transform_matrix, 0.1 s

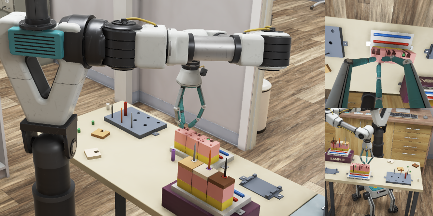R 390 -330 118, -4 3 -100, -86 -52 2, 20, tips 0 -16 199, 14 9 200, -14 8 200. Base. Camera -1150 -524 902, 89 16 -42, 19 -98 3
matrix: 0.515 -0.856 -0.045 0.390 -0.856 -0.516 0.028 -0.330 -0.047 0.024 -0.999 0.118; gripper: 0.020; thumb: 0.000 -0.016 0.199; index: 0.014 0.009 0.200; middle: -0.014 0.008 0.200
base: 0.000 0.000 0.000

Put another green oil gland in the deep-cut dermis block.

matrix: 0.516 -0.856 -0.036 0.419 -0.856 -0.517 0.023 -0.250 -0.038 0.018 -0.999 0.118; index: 0.014 0.009 0.199
